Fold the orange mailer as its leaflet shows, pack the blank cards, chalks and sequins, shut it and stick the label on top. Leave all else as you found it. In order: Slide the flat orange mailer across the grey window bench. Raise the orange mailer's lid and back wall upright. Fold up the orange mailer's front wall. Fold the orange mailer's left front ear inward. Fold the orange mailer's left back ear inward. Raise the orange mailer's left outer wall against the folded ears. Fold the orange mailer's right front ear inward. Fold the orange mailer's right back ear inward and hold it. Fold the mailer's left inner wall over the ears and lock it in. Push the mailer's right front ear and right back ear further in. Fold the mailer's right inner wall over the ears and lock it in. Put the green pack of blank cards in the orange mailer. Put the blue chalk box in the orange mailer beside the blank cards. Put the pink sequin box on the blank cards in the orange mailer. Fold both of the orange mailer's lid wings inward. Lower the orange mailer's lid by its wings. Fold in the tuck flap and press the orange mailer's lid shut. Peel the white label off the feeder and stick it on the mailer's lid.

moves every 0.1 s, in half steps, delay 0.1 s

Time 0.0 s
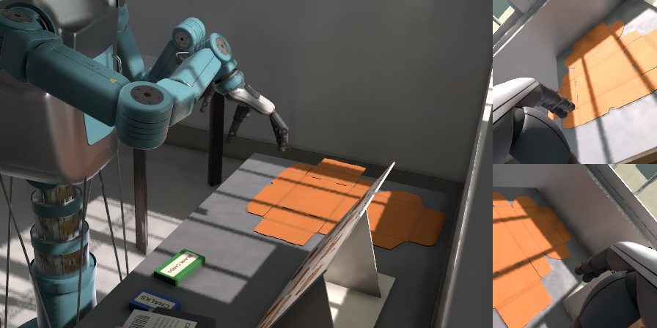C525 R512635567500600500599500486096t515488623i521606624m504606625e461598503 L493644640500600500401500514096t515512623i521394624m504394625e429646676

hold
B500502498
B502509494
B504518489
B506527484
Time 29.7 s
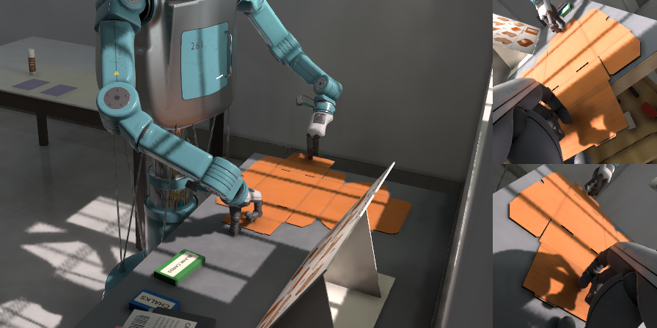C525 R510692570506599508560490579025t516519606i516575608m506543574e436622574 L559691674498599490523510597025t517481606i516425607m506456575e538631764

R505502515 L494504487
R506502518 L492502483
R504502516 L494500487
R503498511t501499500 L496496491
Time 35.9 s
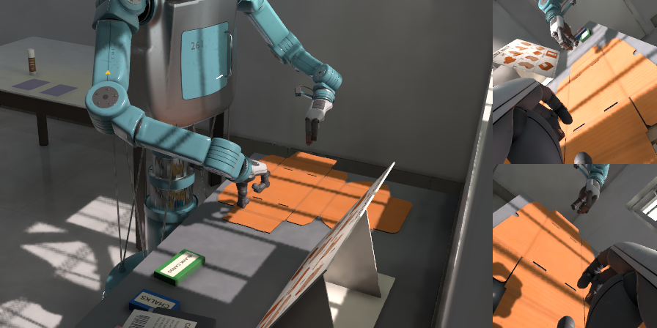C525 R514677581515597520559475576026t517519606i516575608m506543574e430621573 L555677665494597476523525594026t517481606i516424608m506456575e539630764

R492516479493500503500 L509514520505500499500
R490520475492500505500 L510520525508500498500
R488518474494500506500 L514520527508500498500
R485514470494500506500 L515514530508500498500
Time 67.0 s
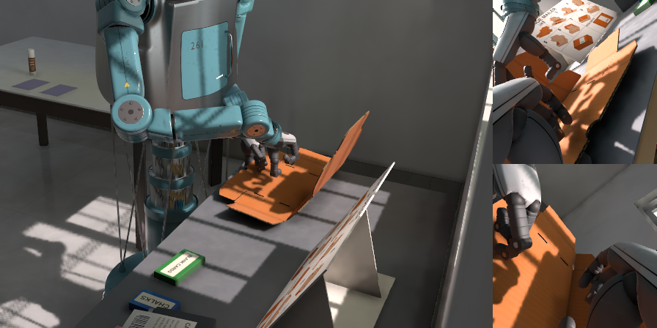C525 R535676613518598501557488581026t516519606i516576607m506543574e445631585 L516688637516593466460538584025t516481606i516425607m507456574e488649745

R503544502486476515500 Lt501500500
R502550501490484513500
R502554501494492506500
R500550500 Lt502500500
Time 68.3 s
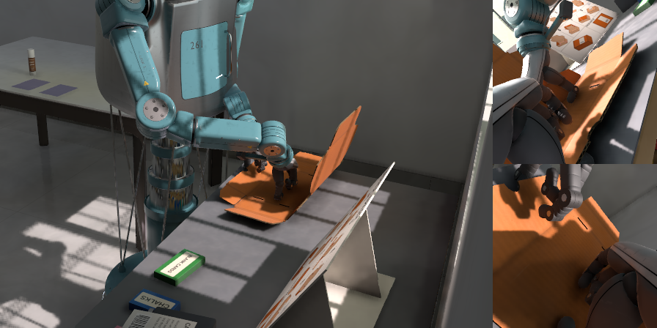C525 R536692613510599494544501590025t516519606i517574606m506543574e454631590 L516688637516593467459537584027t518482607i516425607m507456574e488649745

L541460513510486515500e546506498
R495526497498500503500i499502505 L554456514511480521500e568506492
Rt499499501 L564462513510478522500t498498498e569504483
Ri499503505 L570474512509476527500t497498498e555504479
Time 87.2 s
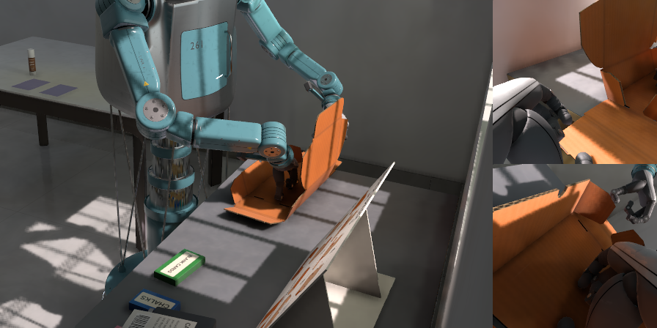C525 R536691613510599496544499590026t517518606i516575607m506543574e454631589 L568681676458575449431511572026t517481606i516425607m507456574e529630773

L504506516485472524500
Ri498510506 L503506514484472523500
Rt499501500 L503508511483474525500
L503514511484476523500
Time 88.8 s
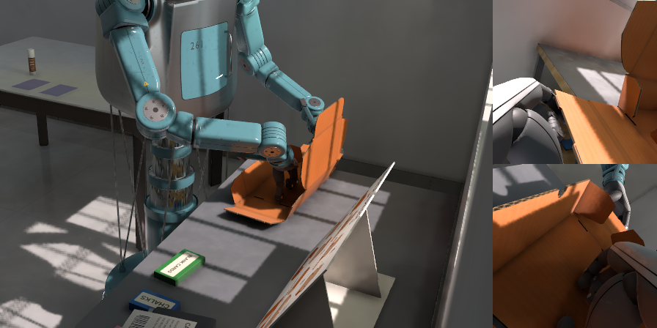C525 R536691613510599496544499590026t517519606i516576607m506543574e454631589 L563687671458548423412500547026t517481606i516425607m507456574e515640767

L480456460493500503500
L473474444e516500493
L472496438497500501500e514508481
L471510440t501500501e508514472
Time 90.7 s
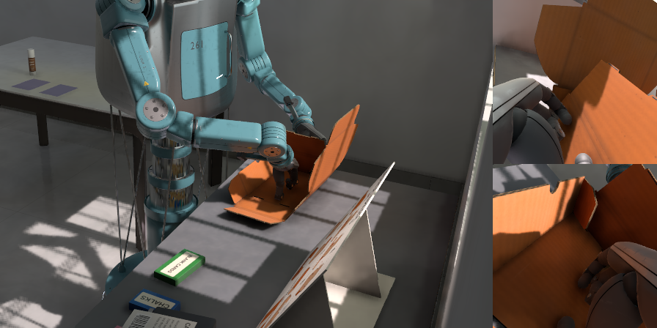C525 R536691613510599496544499590026t517519606i516575607m506543574e454631589 L549679644458544420412500547026t516482606i516425607m507456574e514646755

hold
Li500498502
L499502497
Ri499511506 L510500518t499500500
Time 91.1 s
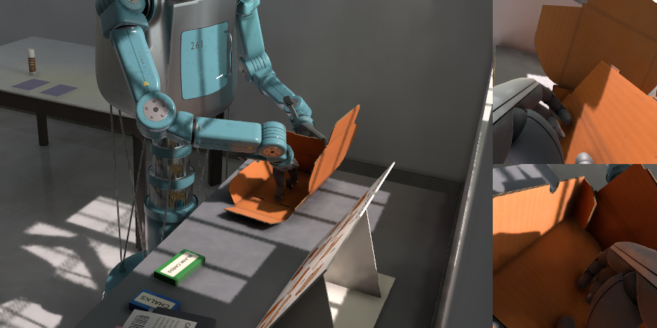C525 R536691613510599496544499590026t517519606i516575607m506543574e454631589 L549679644458544420412500547026t517482606i516425607m507456574e514646755

L523496540
L533492557
L535484561
L535472559504500498500
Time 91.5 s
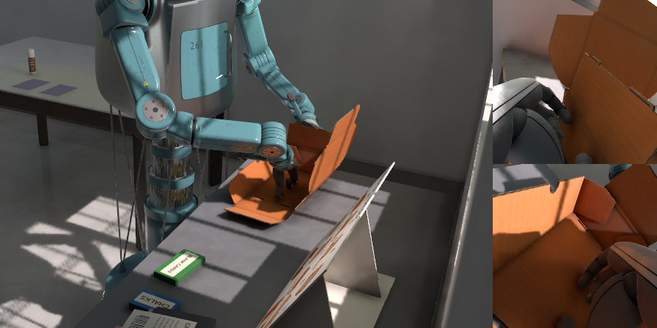C525 R536691613510599496544499590026t517519606i516576607m506543574e454631589 L553678652458544421412500547027t516482606i516424609m507456574e520640765

Ri498510506 L531460554508500495500i500501499
L526448549513502494500
L524444541513500494500i500501499
L516462524509500496500
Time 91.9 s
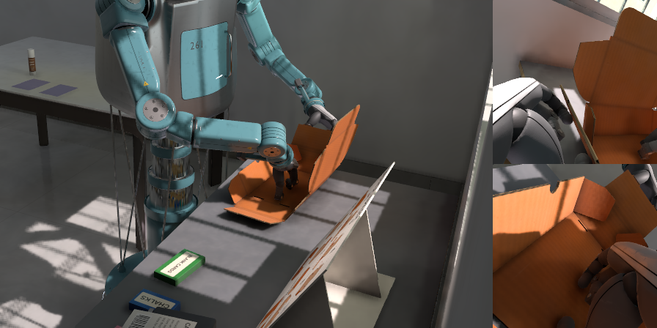C525 R536691613510599496544499590026t517519606i516576607m506543574e454631589 L559669664459550424412501548026t516482606i516424608m507456574e523632775

hold
hold
L504502498
hold
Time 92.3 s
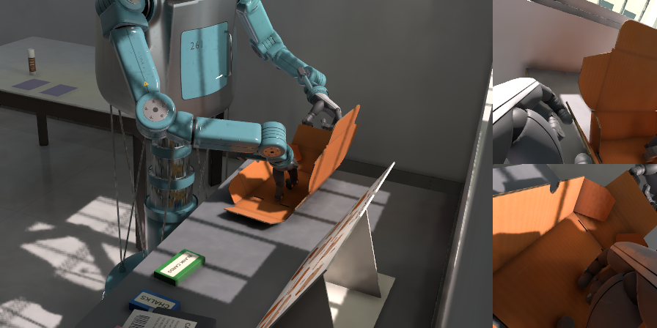C525 R536691613510599496544499590026t517519606i516576607m506543574e454631589 L560665666460553425412500548026t516482606i516425608m507456574e524631776

Ri499509506
L504494500503506495500
L505482503508518486500
L507472504511526481500
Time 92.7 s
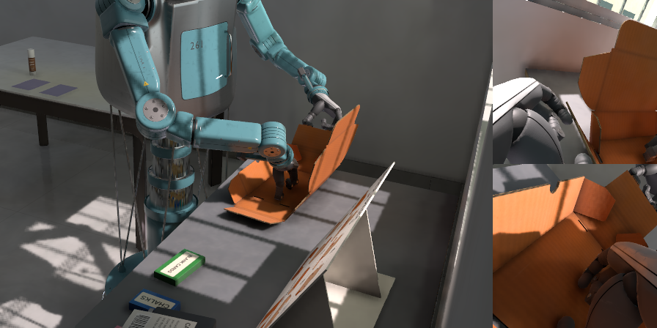C525 R536691613510599496544499590026t517519606i516576607m506543574e454631589 L561665666459555427414502550026t516482606i516425608m507456574e527629776

L507470504514528481500
L503470502515530479500
L500468500514530478500
L498468496512530479500
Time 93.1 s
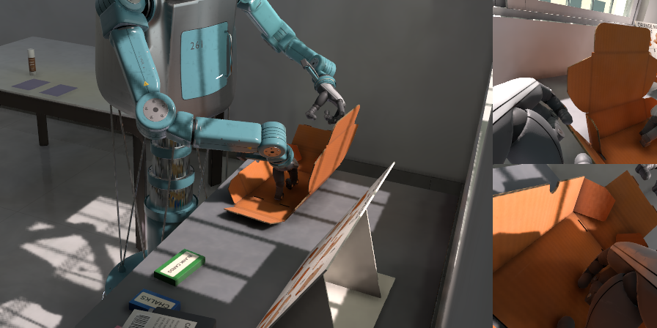C525 R536691613510599496544499590026t517519606i516576607m506543574e454631589 L561659667455568442427508567026t516482606i516425608m507456574e537622777

L495468492512530479500
Ri498509506 L492468490514530478500
L492470490514528478500
L490476485512528479500
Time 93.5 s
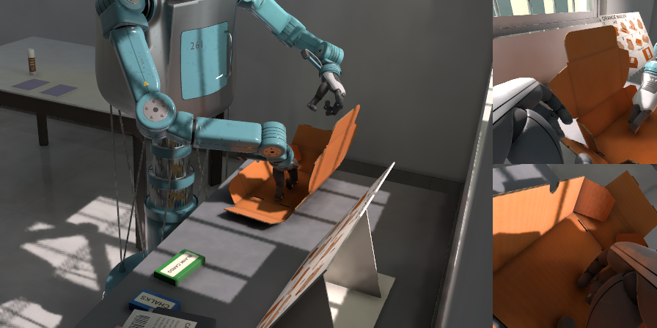C525 R536691613510599496544499590026t517519606i516576607m506543574e454631589 L560652667456580459444512582026t516482606i516425608m507456574e544618774

L490482478511530478500
L487488467509530477500
L485496458506530478500
L484504453506530478500
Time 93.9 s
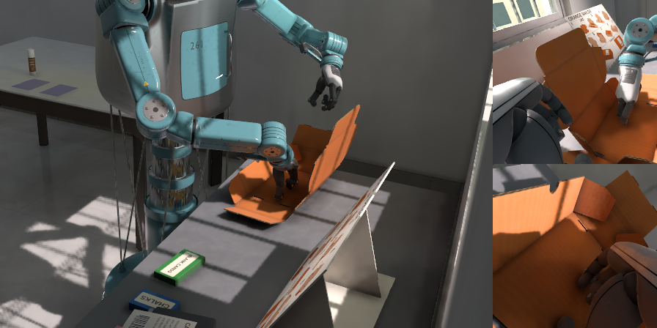C525 R536691613510599496544499590026t517519606i516575607m506543574e454631589 L557649662463589473465513593026t516482606i516425608m507456574e550620765

L483506450506530478500
L485506448506530475500
Ri498510506 L485508448506530475500
R494508499 L483508450505530477500
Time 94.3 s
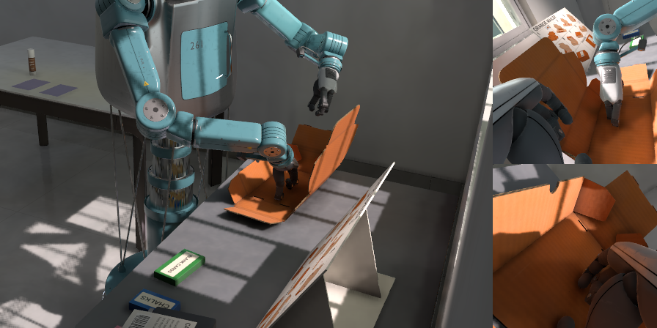C525 R536691613510599496544499590026t517519606i516575607m506543574e454631589 L554650653474595484488513598026t516482606i516425608m507456574e554623751

R494472499 L483508450505530477500
R496438500 L483508450505530477500
R497412498i501498499 L482506452505530477500
R481416489496506502500i502492495 L480506453505530477500
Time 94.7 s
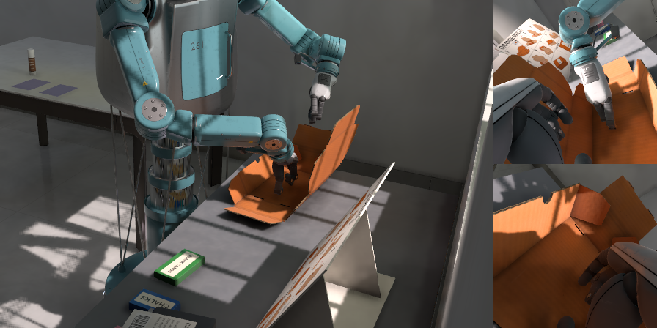C525 R535683612509599494544502590030t517519606i514585613m506543574e453629585 L551652643488599492512510599026t516482606i516425608m507456574e557624738

R455438475492514505500i502492495 L480508453506530475500
R434462462490522505500i501495497 L480510453506530475500
R420480454489526507500 L481510454505530477500
R417488452489526507500 L483520459505526480500
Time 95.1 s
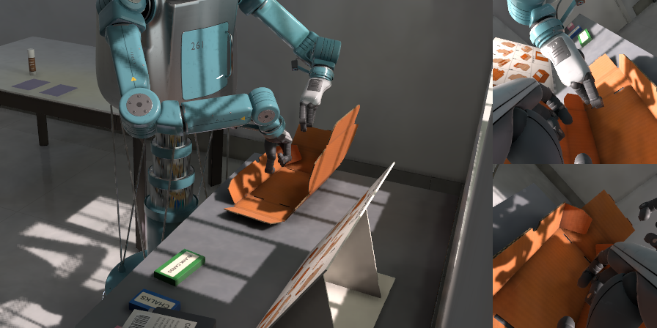C525 R525671607505599487554508584026t517519606i516576608m506543574e440626578 L547654633504600497534502594026t516482606i516425608m507456574e558623724

R414492453489526507500 L487536464504522482500
R414492453489526507500 L489558472503516488500
R415492451488526509500 L495580485501508494500
R434494462491520506500 L498598496
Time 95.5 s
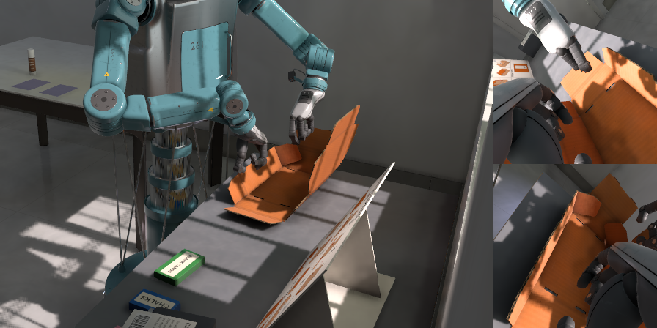C525 R507669596497598479569517571026t517519607i517575608m506543574e422621573 L545663626514599498547495588026t516482606i516425608m507456574e555625717

R466498482495510504500 L500606500
R493500496 L500600500
L500592500
L500576500
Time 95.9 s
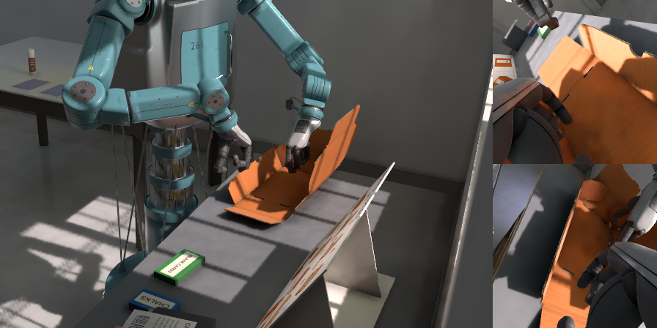C525 R500668593493597476573521565026t517519607i517575608m506543574e418619572 L545684626514599499548494588026t516482606i516425608m507456574e549631717

L499556502
L499534502
L500522504
hold
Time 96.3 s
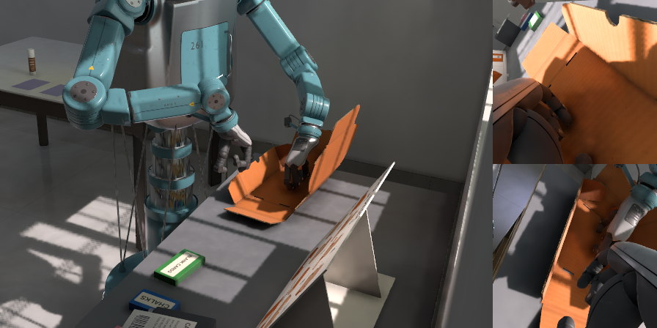C525 R500668593493597476573521565026t517519607i517575608m506543574e418619572 L545692625514599497547496588025t516482606i517427605m507456574e547632717

Li499497504
Li499496504
Li499496505
Lt501499500i499495505
R501500498
R502500497 Li499494505
Li498493506
hold
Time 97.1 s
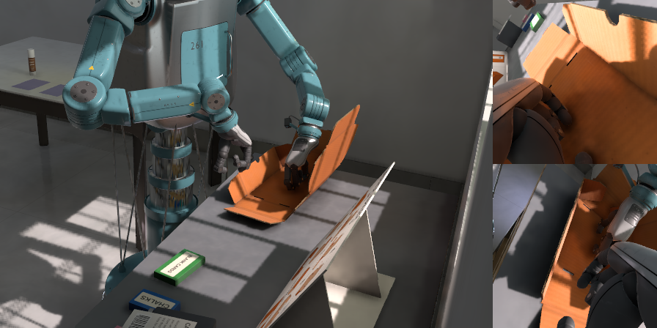C525 R500668592493597476573521565026t517519607i517575608m506543574e418619572 L545692625514599496547497588024t517481606i517427605m507456574e547632717

Li498492506
Lt499501500
R495502501 Li498491506
R462508512 Li498490506
R428516522 Li498490507
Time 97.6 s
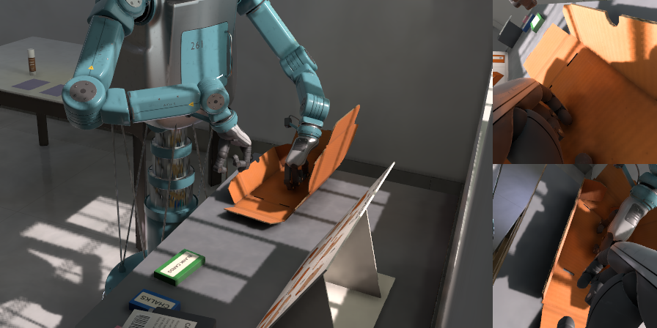C525 R497669594493597476573522565026t517519607i517575608m506543574e416618572 L545691625514599496548497588025t516482606i517427606m507456574e547632717

R424532517 Li498489507
R441546504
R476558485 Li498488506
R505556473
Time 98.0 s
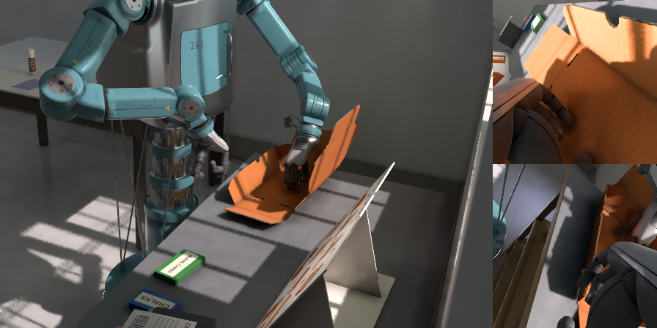C525 R485677595493597476573521565026t517519607i517575608m506543574e404615573 L545691625514599496548497588025t516482606i517427607m507456574e547632717

R534538467
R556516466 Li498487506
R565504469
R568504476501500498500
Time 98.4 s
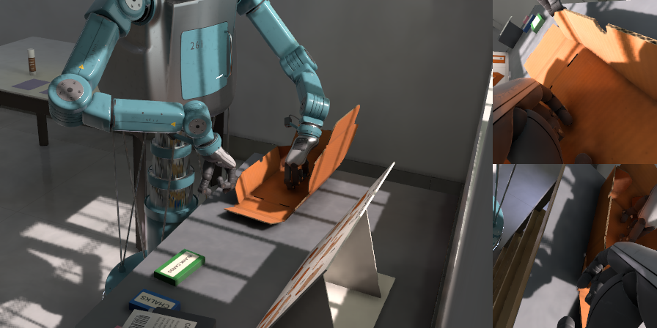C525 R494682588493597476573521565026t517519607i517575608m506543574e412620574 L545691625514599496548497588025t516482606i516426607m507456574e547632717

R569506490507500492500 Li497486506
R569508507513498487500
R561512523517498480500i499501499 Li497485506
R552514534521496477500
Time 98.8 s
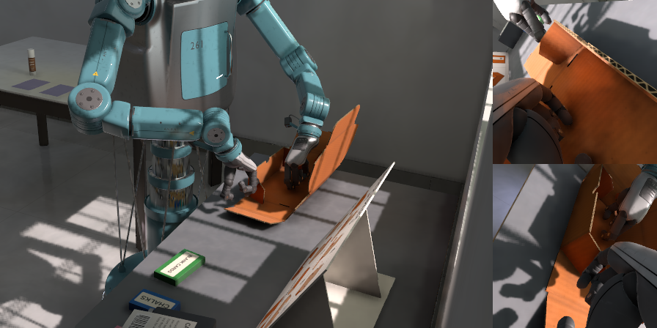C525 R508684590502599484573509568025t517519607i516575608m506543574e421625576 L545691625514599496548497588025t516482606i516426607m507456574e547632717

R535516538521496477500 Li497485505
R526514539520498479500 Li497484505
R513514541519498481500
R506512536518496483500
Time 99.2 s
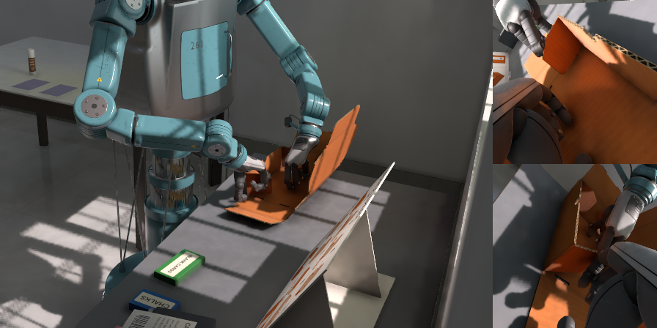C525 R514686599517598498571488569026t517519606i516576607m506543574e421629580 L545691626514599496548497588026t516482606i516425607m507456574e547632718

R501508522
hold
R501502498500500500500i500499501
R501502498 Li497484505
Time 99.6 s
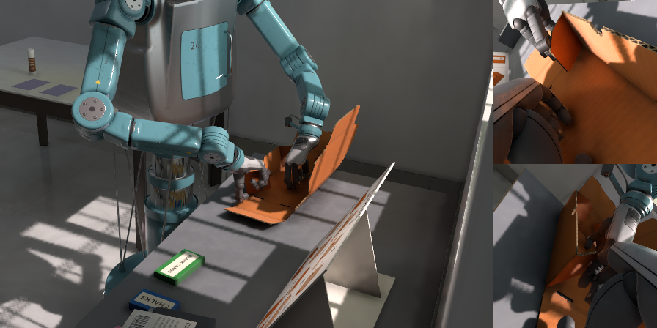C525 R515687602522597503570482569026t517519606i516576607m506543574e420630581 L545691626514599495548497588026t516482606i516425607m507456574e547632718

hold
R501502498500500500500
hold
hold
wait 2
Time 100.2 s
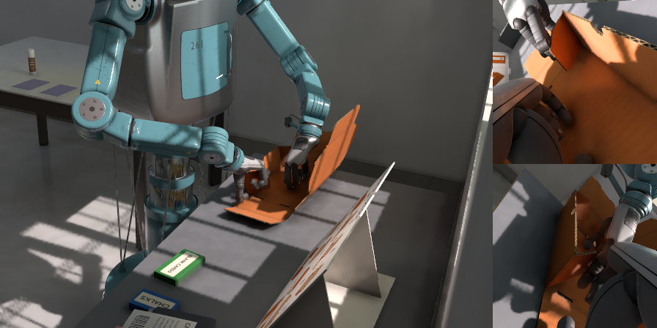C525 R515687602522597503570482569025t517519606i516575608m506543574e420630581 L545691626514599495548498588026t516482606i516425607m507456574e547632718

hold
Ri500500499
hold
hold
Li497484505
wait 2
Ri499501501
Li497483505
R500502496499500502500
R499496478492502509500
R494492459484502518500
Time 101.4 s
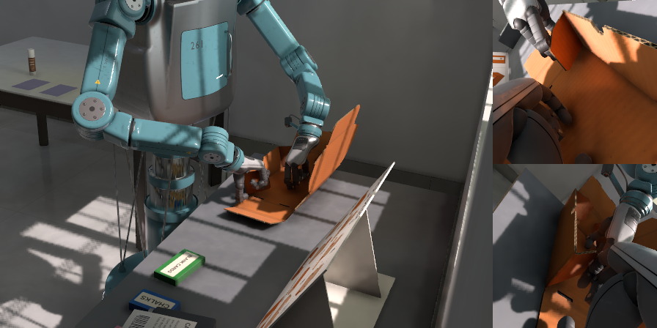C525 R514687600520598501571485569026t517519606i516576608m506543574e420630581 L545691626514599495548497588026t516482606i516425607m507456574e547632718

R489488449479504523500
R478488452478504524500i500499499
R468488460478504521500
R465486458478504521500
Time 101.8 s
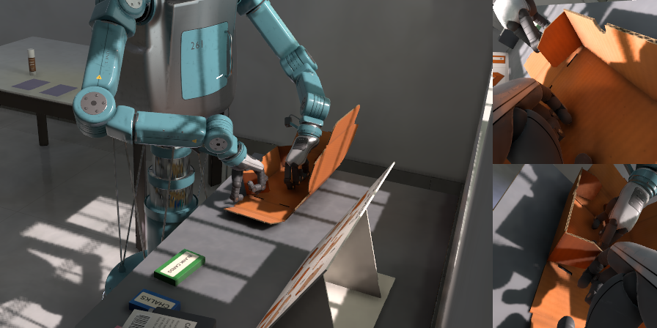C525 R509684590504599485573507568026t517519606i516575607m506543574e421625576 L545691626514599495548498588026t516482606i516425607m507456574e547632718

R491482438485504517500
R522478413491502511500
R548480405494500506500 Li498484505
R557486410496500507500
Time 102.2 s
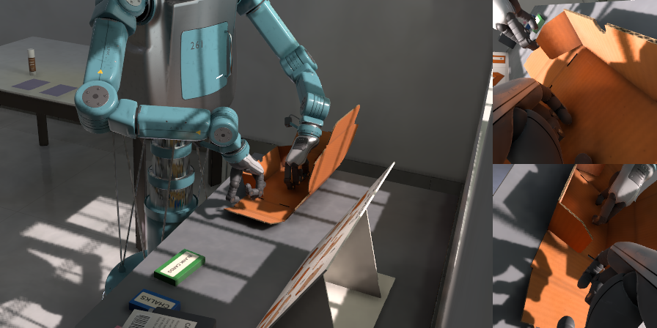C525 R509680577495597477573519566025t517519606i516575607m506543574e424622573 L545691626514599495548497588026t516482606i516425607m507456574e547632718

R566496426
R574504440
R579510447498500499500
R580512453
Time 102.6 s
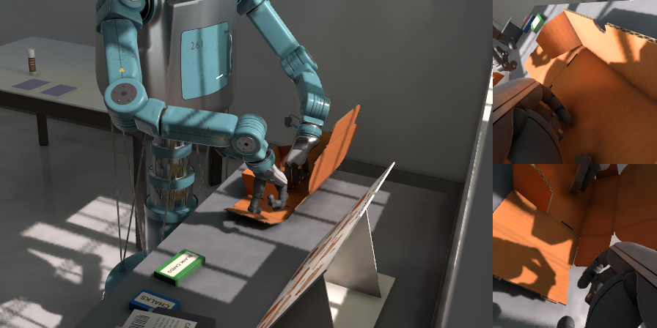C525 R525679561493597476573521565025t517519606i516575607m506543574e446619574 L545691626514599495548497588026t516482606i516425607m507456574e547632718

R570512477
R555512505
R533512530
R512510542
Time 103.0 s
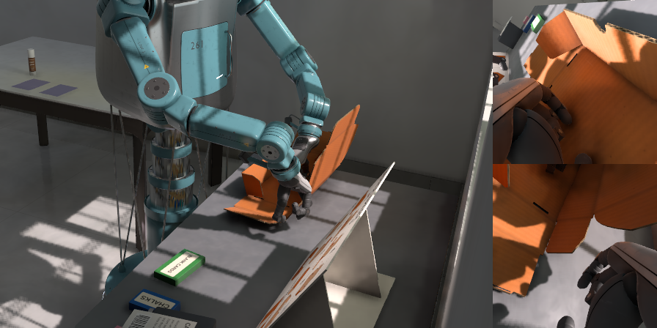C525 R536681561493597476573521565025t517519606i516575607m506543574e460617579 L545691626514599495548498588026t516482606i516425607m507456574e547632718

R478508543
R451506538
R436504536
R434504539503500499500e420512482
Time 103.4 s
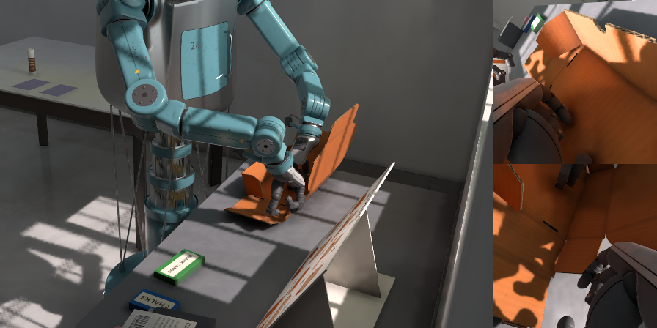C525 R529681570494597475573521565025t517519606i516575607m506543574e447621576 L545691626514599495548497588026t516482606i516425607m507456574e547632718

R444510550507498497500i500500501e429512490
R460516562511498493500e440516499
R483518567518496483500
R498516562522494479500
